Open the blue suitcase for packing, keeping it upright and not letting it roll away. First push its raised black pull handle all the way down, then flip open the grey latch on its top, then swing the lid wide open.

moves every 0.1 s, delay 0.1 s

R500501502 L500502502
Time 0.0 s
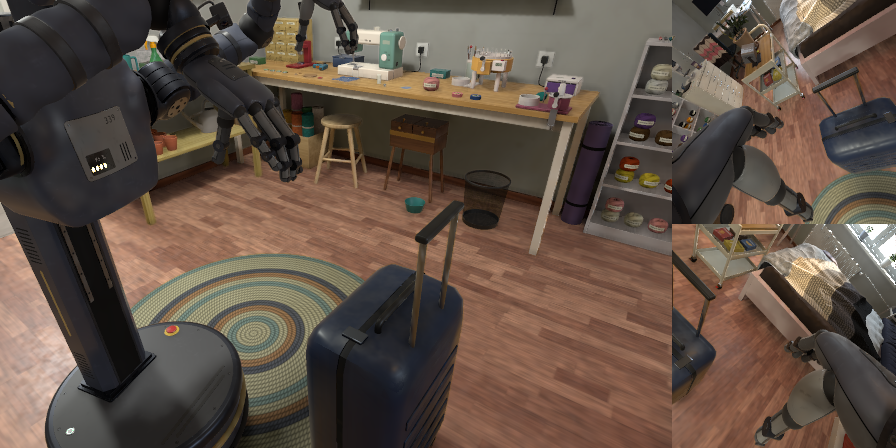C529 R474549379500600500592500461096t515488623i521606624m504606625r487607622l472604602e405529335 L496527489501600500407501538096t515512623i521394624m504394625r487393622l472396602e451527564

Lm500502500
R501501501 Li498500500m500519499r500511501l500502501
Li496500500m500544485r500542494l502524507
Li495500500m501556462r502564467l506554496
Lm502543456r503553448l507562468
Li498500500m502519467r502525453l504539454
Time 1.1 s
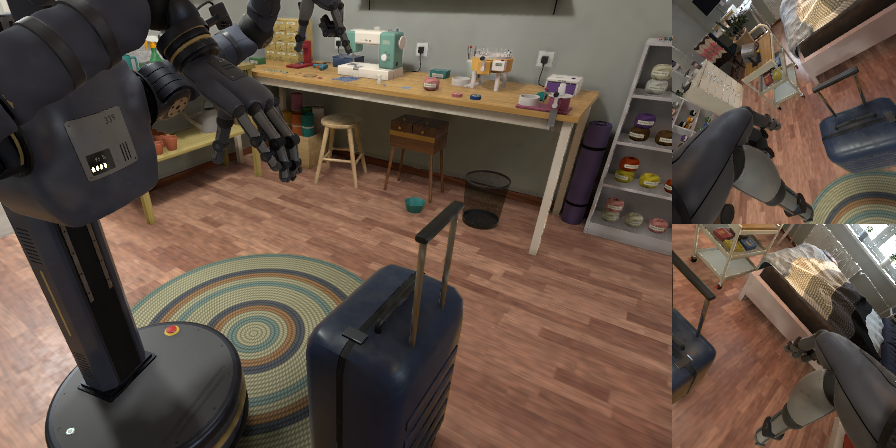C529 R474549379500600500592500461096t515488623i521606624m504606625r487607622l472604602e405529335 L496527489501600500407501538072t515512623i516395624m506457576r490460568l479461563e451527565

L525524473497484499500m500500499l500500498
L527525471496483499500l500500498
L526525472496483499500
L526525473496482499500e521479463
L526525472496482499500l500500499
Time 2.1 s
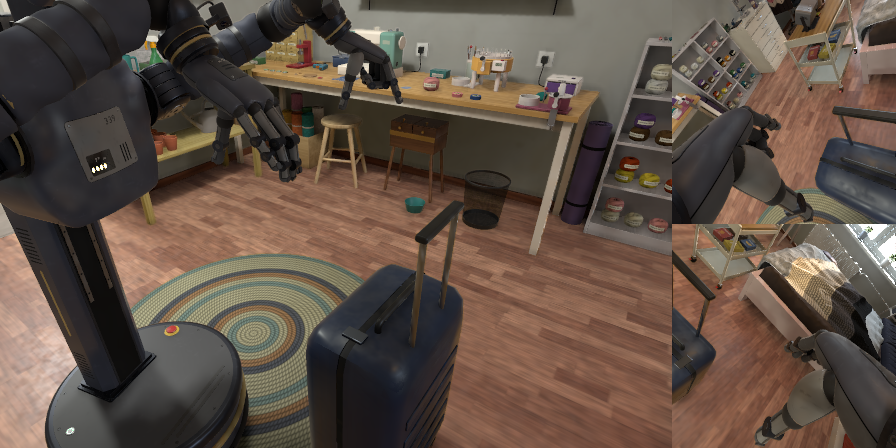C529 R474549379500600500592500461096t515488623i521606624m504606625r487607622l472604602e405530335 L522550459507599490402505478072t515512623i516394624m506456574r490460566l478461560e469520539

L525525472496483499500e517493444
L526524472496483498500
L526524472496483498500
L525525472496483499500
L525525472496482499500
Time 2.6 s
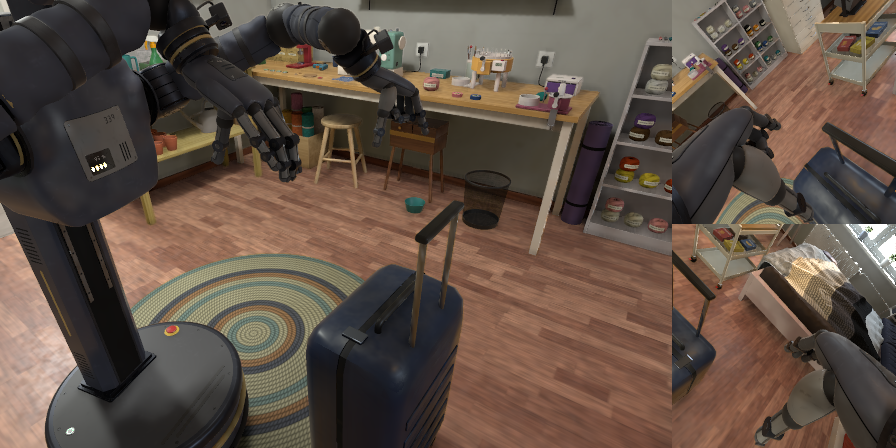C529 R474549379500600500592500461096t515488623i521606624m504606625r487607622l472604602e405529335 L535563443513598486414504448072t515512623i516394624m506456574r490460566l478461560e477521516

L525525472496482498500
L525524472496483498500
L525524472496483499500
L519518479497487499500
L508509491
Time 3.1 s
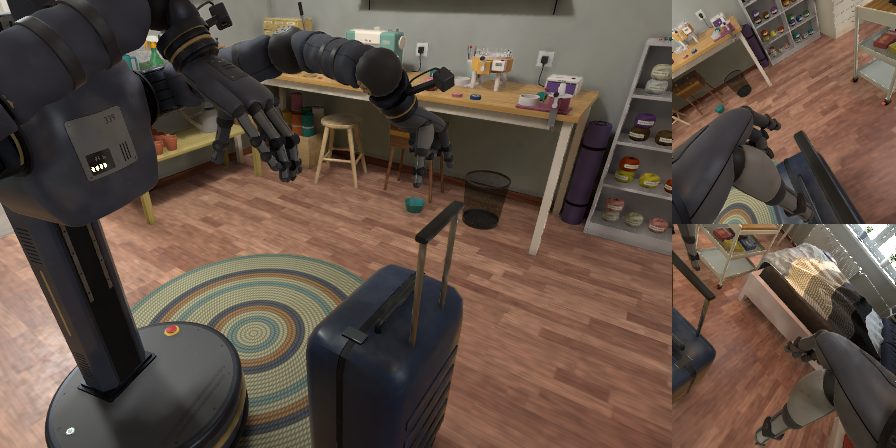C529 R474549379500600500592500461096t515488623i521606624m504606625r487607622l472604602e405529335 L549575427519597484436500423072t515512623i516394624m506456574r490460566l478461560e480531487

hold
hold
L500501503
hold
hold
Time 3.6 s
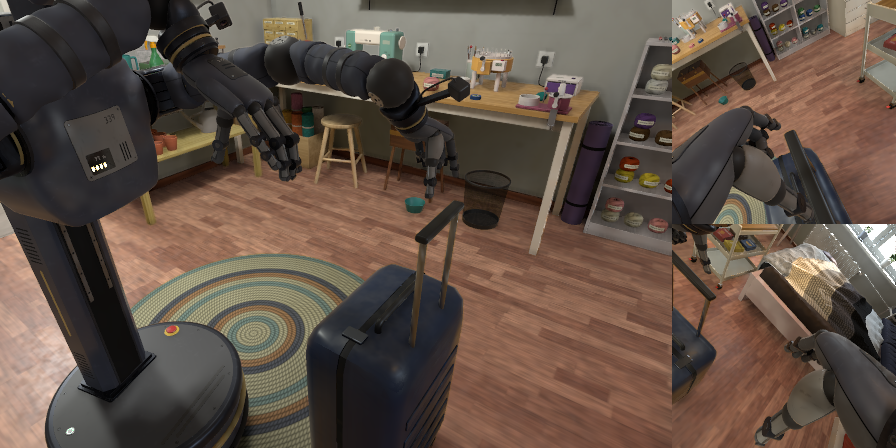C529 R474549379500600500592500462096t515488623i521606624m504606625r487607622l472604602e405529335 L551577425521597484440500420072t515512623i516394624m506456574r490460566l478461560e479533481

L500503502
hold
hold
hold
L501518499e496505481
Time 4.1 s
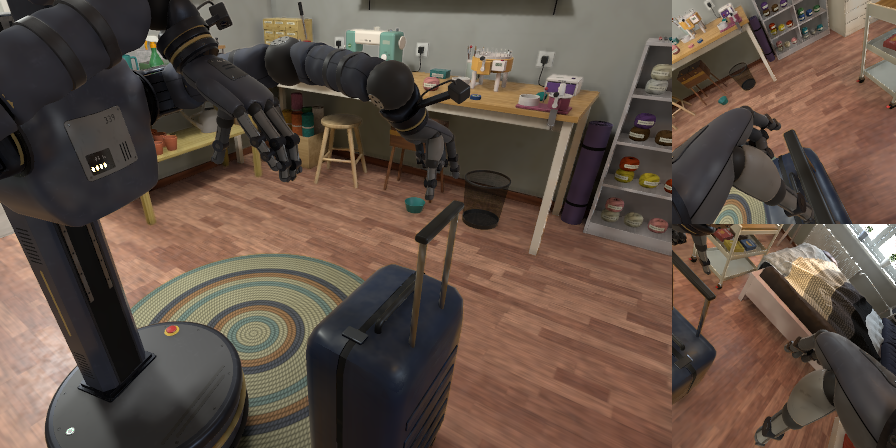C529 R474549379500600500592500461096t515488623i521606624m504606625r487607622l472604602e405529335 L552578425521597484440500420072t515512623i516394624m506456574r490460566l478461560e479534481

L503534497e496513479
L503537497
L502532499
L500532501
L499535502
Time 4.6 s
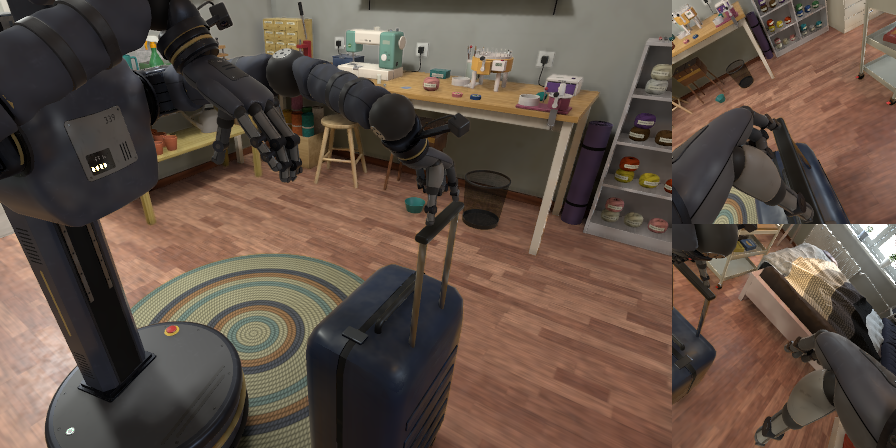C529 R474549379500600500592500461096t515488623i521606624m504606625r487607622l472604602e405529335 L553592423521597484440500420072t515512623i516394624m506456574r490460566l478461560e480540479

L499544502
L500551501i499500500
L500553501i498500500e494525479
L500551501t498499500
L499550501
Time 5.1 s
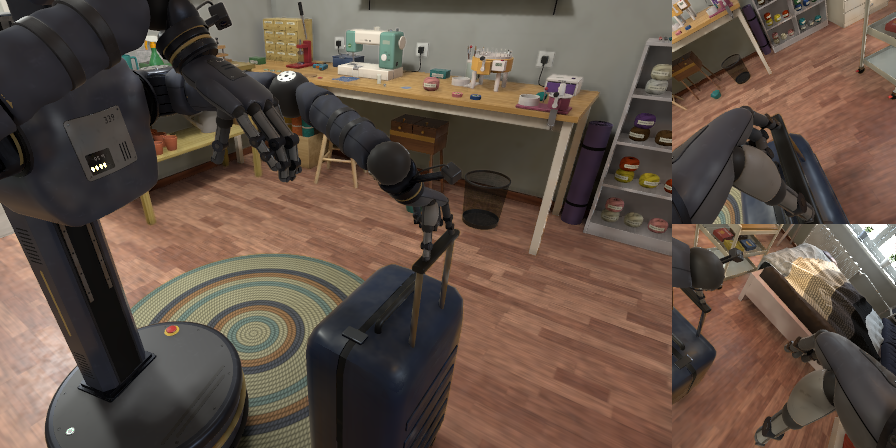C529 R474549379500600500592500461096t515488623i521606624m504606625r487607622l472604602e405529335 L553612423521596484440500420073t516513623i516394624m506456574r490460566l478461560e480551477

L499548502
L499533502i499501500
L499516501
hold
hold
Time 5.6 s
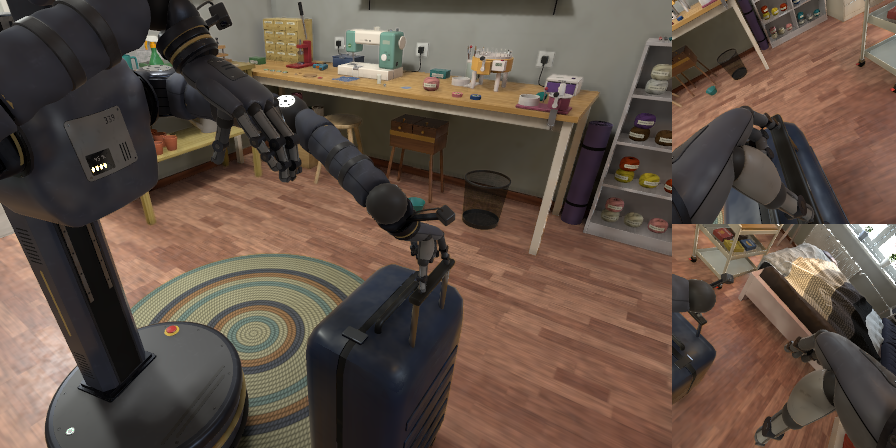C529 R474549379500600500592500461096t515488623i521606624m504606625r487607622l472604602e405529335 L553628423521596484440500420073t515513623i515394623m506456574r490460566l478461560e479561474

Lt498498501
L499505502
hold
hold
hold
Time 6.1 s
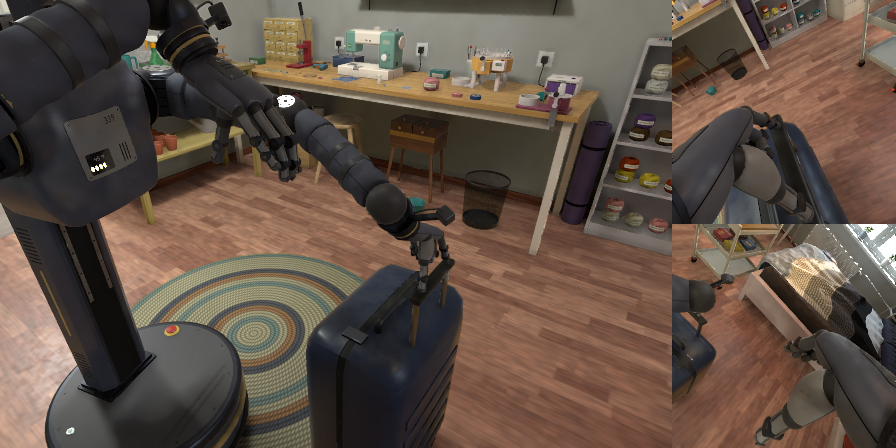C529 R474549379500600500592500462096t515488623i521606624m504606625r487607622l472604602e405529335 L553628423521596484440500420072t515512623i515394623m506456574r490460566l478461560e479561474

Li499502500
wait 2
Li499503501
Lt498498501i499505502
Li499507502
Li500508502
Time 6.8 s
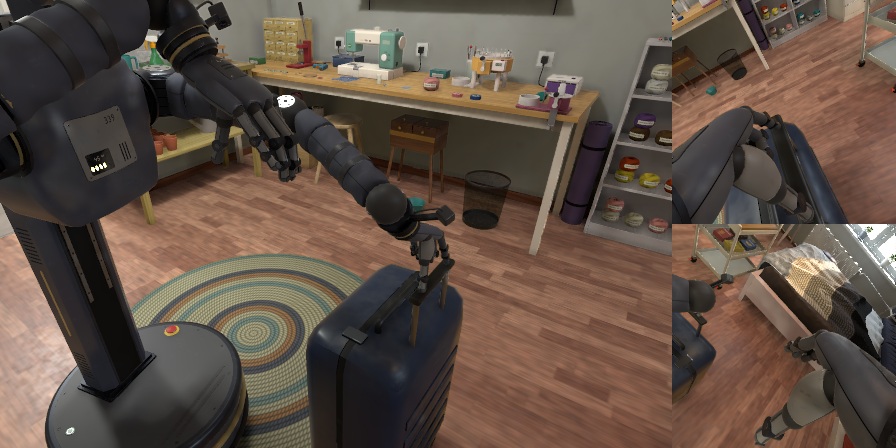C529 R474549379500600500592500461096t515488623i521606624m504606625r487607622l472604602e405529335 L553628423521596484440500420072t515513623i515395623m506456574r490460566l478461560e479561474

Li500509502
Lt498497501i500509503
Li500510503
Lt498496501i500511503
hold
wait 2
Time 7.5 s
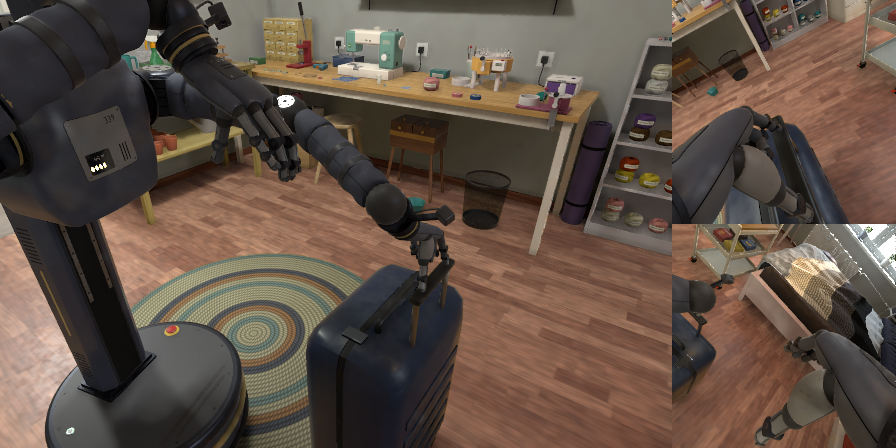C529 R474549379500600500592500462096t515488623i521606624m504606625r487607622l472604602e405529335 L553628423522596485440501420069t515512623i515399625m506456574r490460566l478461560e479561474

hold
hold
Lt499497501
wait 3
Li499507501
R502502501 L499506500
R502507501e487511489 L499511500e495506487
R502514501e487519489 L498519500t500498500e495513488
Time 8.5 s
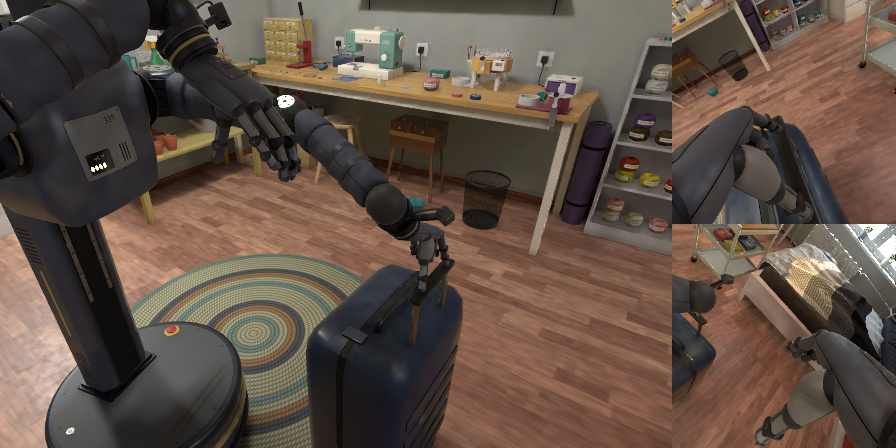C529 R474549379500600500592500462096t515488623i521606624m504606625r487607622l472604602e405529335 L553628423522596485440501420068t514512623i515400625m506456574r490460566l478461560e479561473

R502521501e486525489 L499526501e495521488
R502526501e486528488 L499531501i500507501e494526487
R502523501e486526488 L499528501e494523487
R502519501e486523489 L499523500i500507501e495519488
R502520501e486524490 L498523500i500508502e495520489
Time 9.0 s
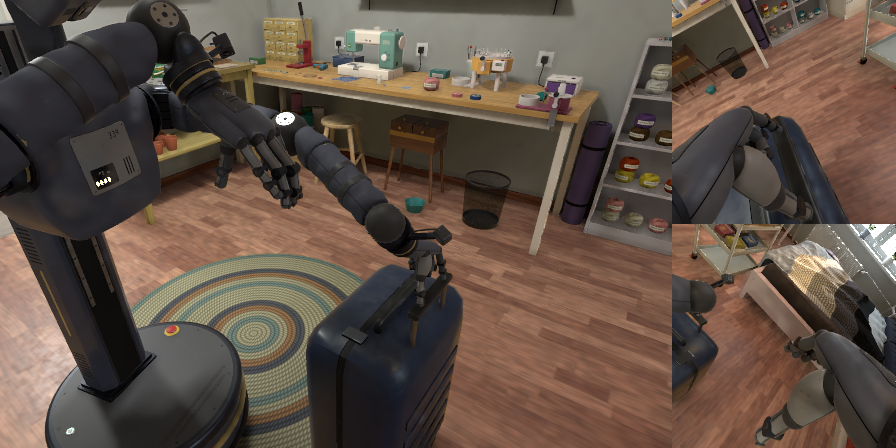C529 R474560379500600500592500462096t515488623i521606624m504606625r487607622l472604602e405539334 L553639423522596485440501420068t515511623i515401625m506456574r490460566l478461560e478571473

R502520501e487524490 L498524500t500498500e495521489
R502518501e487523490 L499523500i500507502e495519489
R501518501e487523490 L499522500t501497500e496519489
R501519501e487524490 L498523500e496520490
R502519501e487524490 L499524500i500506501e495520490
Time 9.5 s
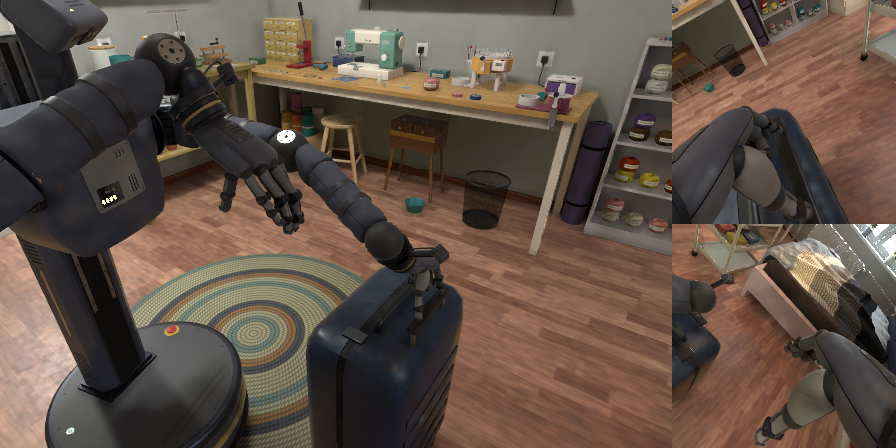C529 R474569379500600500592500462096t515488623i521606624m504606625r487607622l472604602e405549334 L553648423522596485440501420066t515510623i515402626m506456574r490460566l478461560e478580472

R502520501e487524490 L499525500e495521489
R502518501e487523490 L499522500i500505501e496519490
R502511501e488519491 L499516500e497514492
hold
Lt499499501i499504501
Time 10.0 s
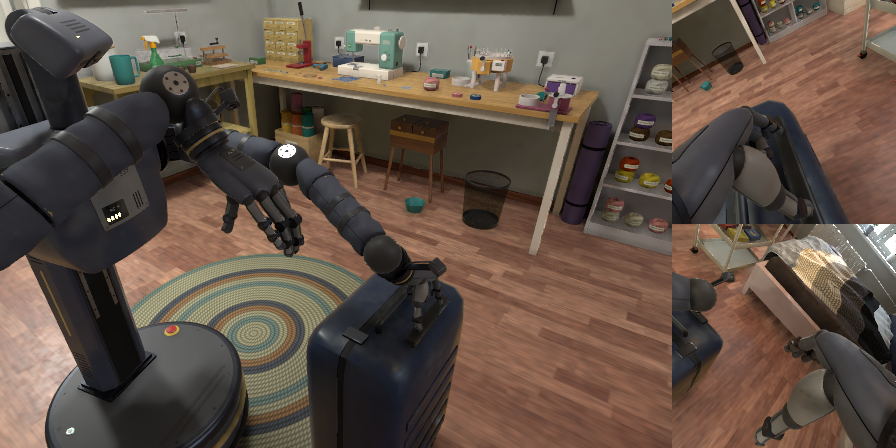C529 R473578379501600500592499461096t515488623i521606624m504606625r487607622l472604602e405558335 L553655423522596484440501420065t517509623i516402626m506456574r490460566l478461560e479588473

Li499504500
Lt498499500i499503500
R503503500 Lt498499500i499502500
R503503500
hold
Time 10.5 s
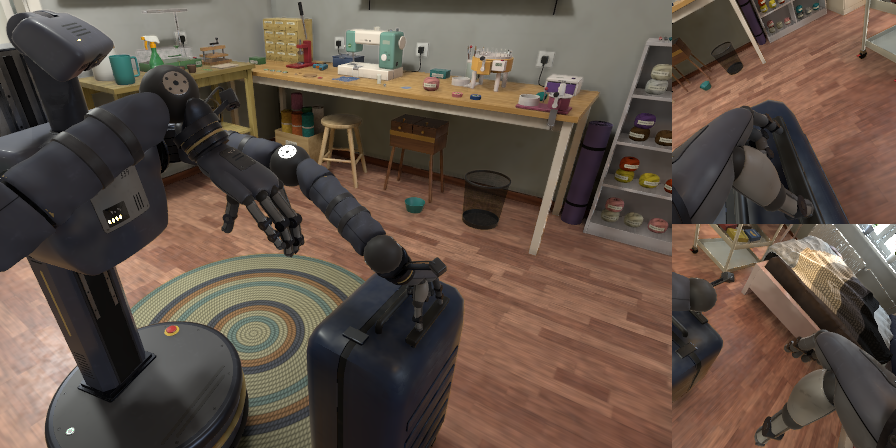C529 R474577379501600500592499461096t515488623i521606624m504606625r487607622l472604602e405558335 L553655423522596484440501420065t516509623i516402626m506456574r490460566l478461560e479588473

Lt498499500
L498514501
Li499504501
hold
Lt497499500
hold
hold
Li499503500
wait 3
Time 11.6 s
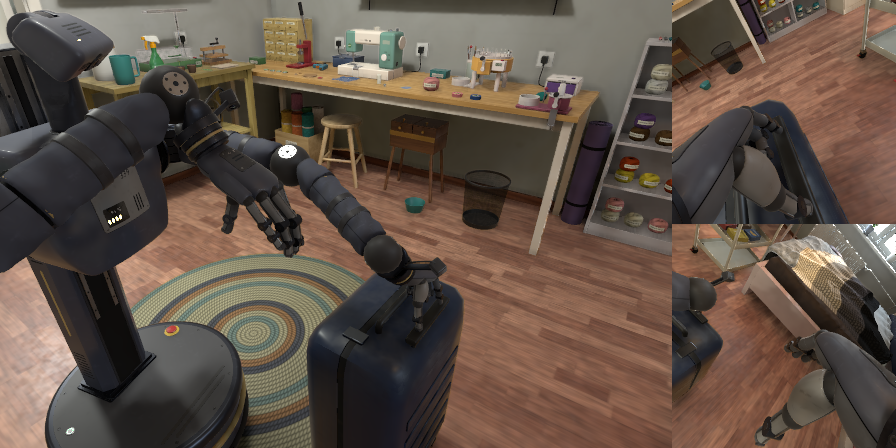C529 R474578379500600500592499462096t515488623i521606624m504606625r487607622l472604602e405558335 L553655423522596484440501420064t516508623i515402626m506456574r490460566l478461560e479588473

hold
Lt497499500i499504501
hold
Li499505501
Lt496499500
Li499505501
hold
Li499506501
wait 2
L498500501t496496502i499506502
L495487500t499486501i500511499
L483480497502500503500t501484495i500510495
L466482494503500505500t502490496i500505494
L455491491504500506500t501494492i500507485
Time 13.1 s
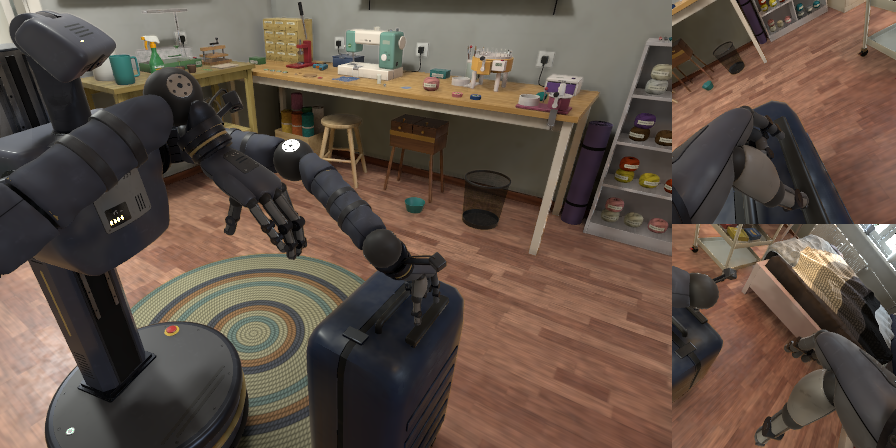C529 R474578379500600500592500461096t515488623i521606624m504606625r487607622l472604602e405558335 L550650422520597485440500420047t514496624i515413625m506456574r490460566l478461560e480584476

Re488506490 L451498491505500507500t501491485i501509485e496487488
L449500490506500508500t501490490i501507493
L448499490506500508500t500490495i501505501m500500499r500499499l501499499
L449500489505500507500t500499497i500501498m500500501r500499500l501500500
L452504490505500507500t500499497m500500501
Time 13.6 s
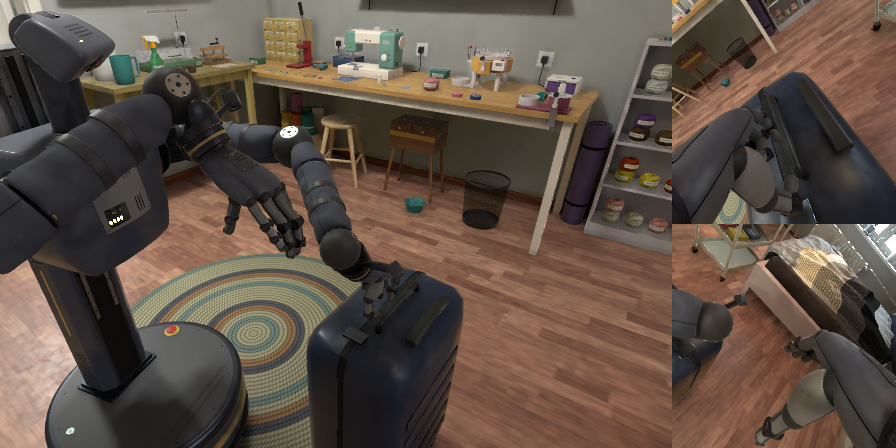C529 R474578379500600500592500461096t515488623i521606624m504606625r487607622l472604602e405558335 L523647417508600494440500420028t516483610i516423612m506456574r490460566l479461559e480578476

L466519493504500506500t500501496m500500501r500500501e490507477
L481532497t499501500i500501499
L493525500t500499499i500501500
L498510501
hold
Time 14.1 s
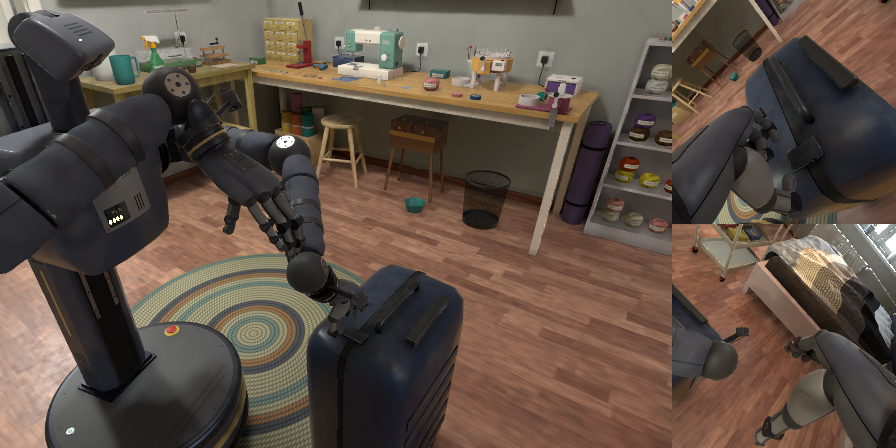C529 R474578379500600500592500462096t515488623i521606624m504606625r487607622l472604602e405558335 L508656414500600500440500420027t515483607i516425608m506456575r490460566l479461560e478582471

hold
L500502501
hold
L500505501
L501510499500499501500
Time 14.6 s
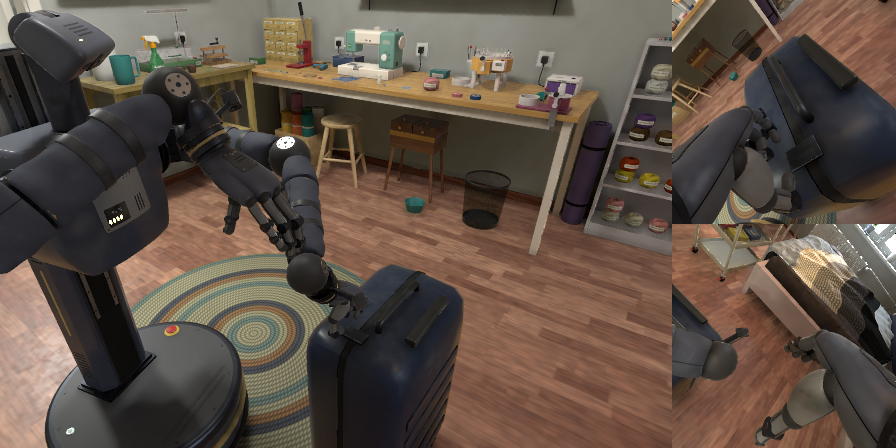C529 R474578379500600500592500462096t515488623i521606624m504606625r487607622l472604602e405558335 L508656414500600500440500420026t516481606i516425608m506456575r490460566l479461560e478583471

L502515498
L501516499500499500500
L500515501
L500512502
L500508501
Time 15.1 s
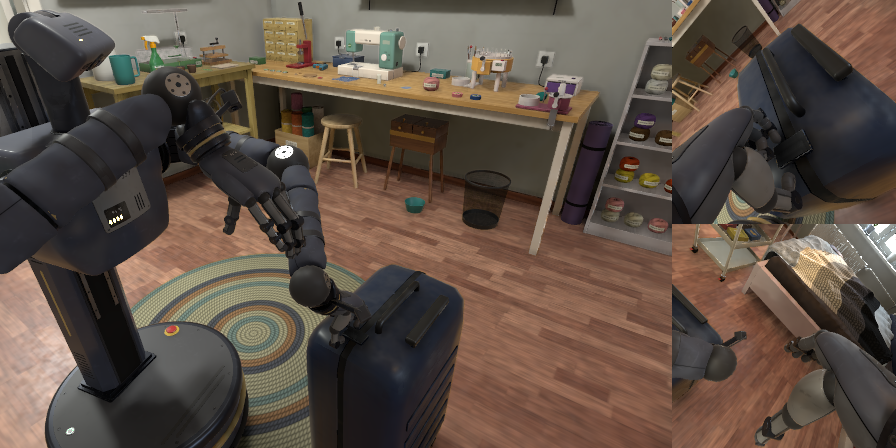C529 R474578379500600500592500461096t515488623i521606624m504606625r487607622l472604602e405558335 L508663413500600500441500419026t516481606i516425608m506456575r490460566l479461560e477587469

L500504501
Li500499500
Lt500497500i500502500
Li500503500m500500499r500500499
Lt501494499i501507498m500500497r500500497l500500498
Lt501490498i501510497l500500497
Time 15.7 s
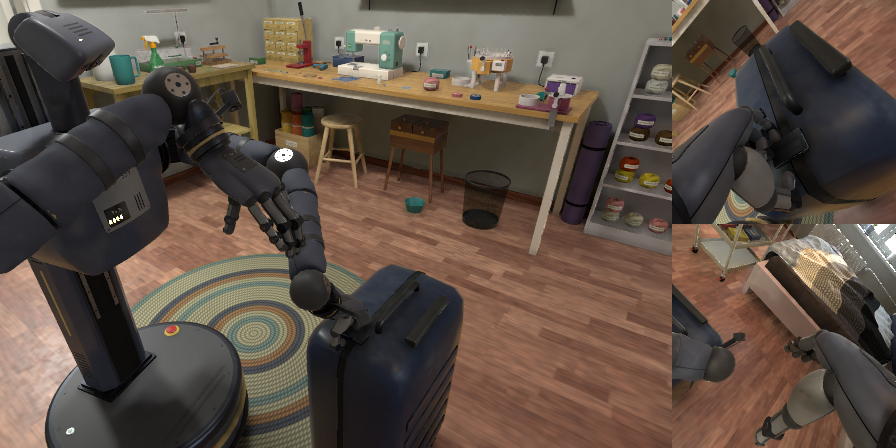C529 R474578379500600500592500462096t515488623i521606624m504606625r487607622l472604602e405558335 L508665413500600500441500419023t516479606i516426607m506456575r490460566l479461560e477588469

Lt501492498m500500497r500500497l501500497
Lt501490497i502510496m500500497r500500497l501500497
Lt501491497i502511495m500500497r500500497
Lm500500497r500500497l500500498
L499500500t501489496i502515495m500500497r500500497l500500498
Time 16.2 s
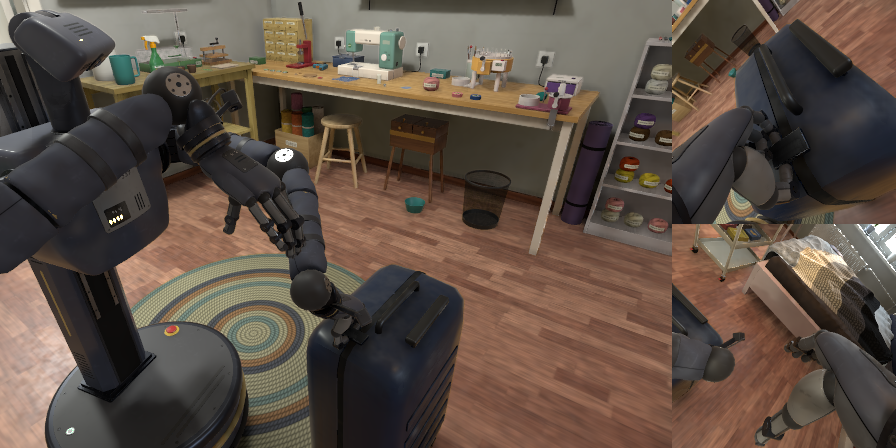C529 R474578379500600500592500462096t515488623i521606624m504606625r487607622l472604602e405558335 L508665413500600500441500419012t517471605i517431606m506456570r490460561l479461556e477589469

L499496500t502488496m500500497l500500498
L500492500i503516495m500500497r500499497l500499498
L501484498i503516493m500500497l500499498
L503475497t501489495i503515493m500500497
L506474495t501491495i502512494m500499498r499499499l500499499
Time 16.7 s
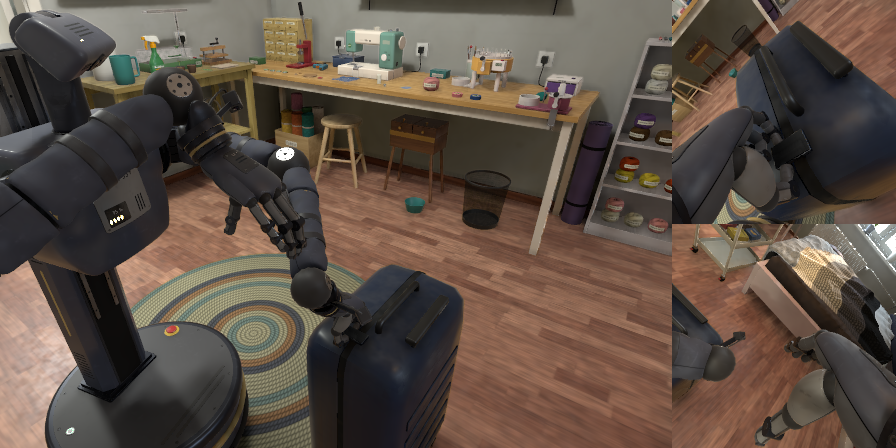C529 R474578379500600500592500461096t515488623i521606624m504606625r487607622l472604602e405558335 L508663413499600500441500419012t517471606i518432608m506456565r490459558l479460552e477587469

L508481494t500494498i501508497e492497484
L510486492t500497499i500503499m500500501r500499500e491506481
L509490493t500500499i500499500r501501500l500501501e490507481
L506492495t500500499e491507482
L505494497e491504484
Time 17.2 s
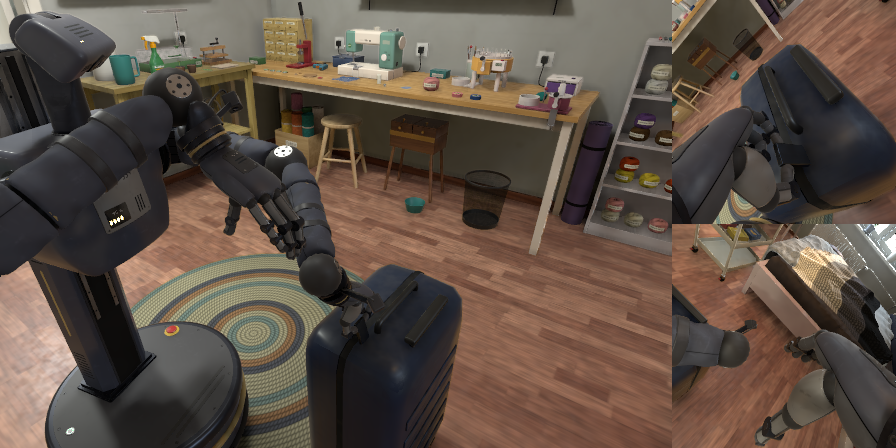C529 R474578379500600500592500461096t515488623i521606624m504606625r487607622l472604602e405559335 L513654409499600500441499419014t518472607i517431608m506456564r490459557l478459552e476587467

L503499499i500502499
hold
Lt500499500i500503499
Li501503499
Lt499500500i500502499m500500506r499499505l501501505
Lt500501500i500501500m500500502r500500502l500500502
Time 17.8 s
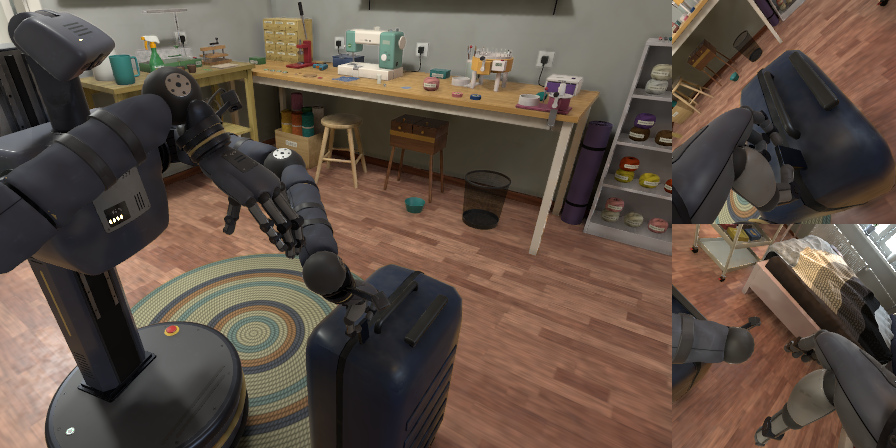C529 R474578379500600500592500462096t515488623i521606624m504606625r487607622l472604602e405558335 L514652408500600500441500419015t518473606i517430608m506456565r491460557l478460552e475588466

Li500499500m500500499r500500499l500500499
Lt500502500i500497500l499499498
Lt500504500i500496500r500500498
Lt499505501i499495500l500500499
Lt499506501m500500504r500500502l501500502
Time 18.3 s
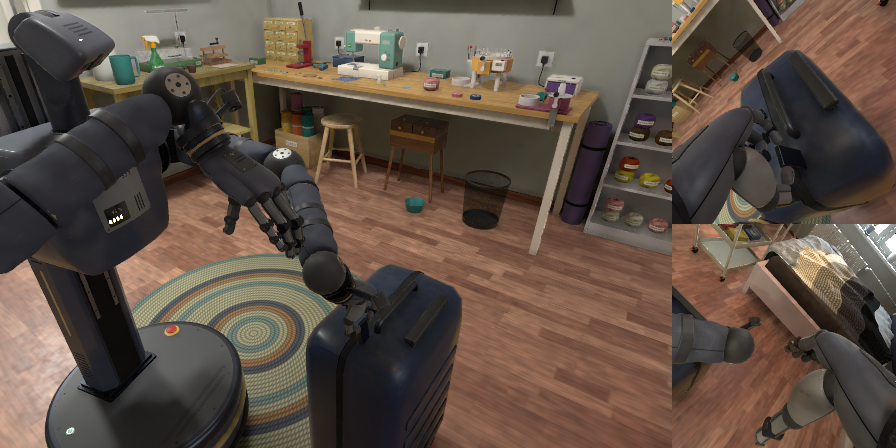C529 R474578379500600500592500461096t515488623i521606624m504606625r487607622l472604602e405558335 L514652408500600500441500419019t517476606i517427608m506456565r491460557l478460553e475588466

Lt499505500m500500506r500500506
Li500500499m500500506
Lm500500506r499500503l501501504
L498501504r499500502
L488499516501500500500r499500502l500500504
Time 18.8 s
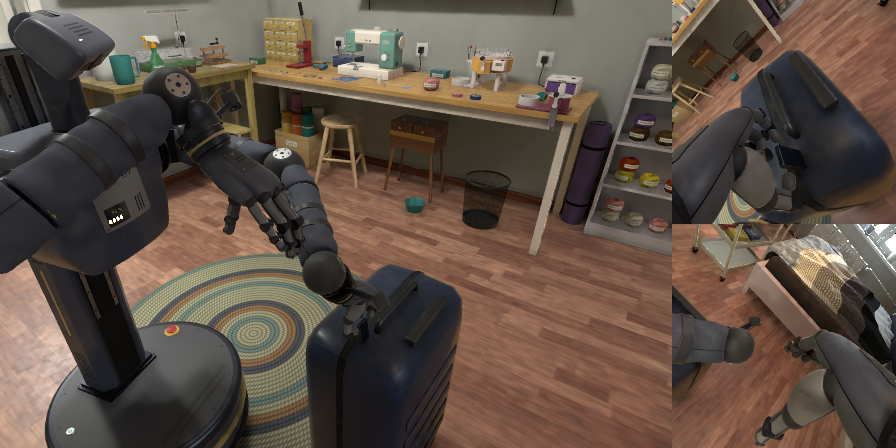C529 R474578379500600500592500462096t515488623i521606624m504606625r487607622l472604602e405558335 L514652408500600500441500419026t516481606i516424608m506456572r490460563l479461557e475588466

L481498530r500500502l500500502
L492501540501500499500r500500502
L508506546502500499500
L516510548503500499500e508498525
L518510549503500498500e506495526
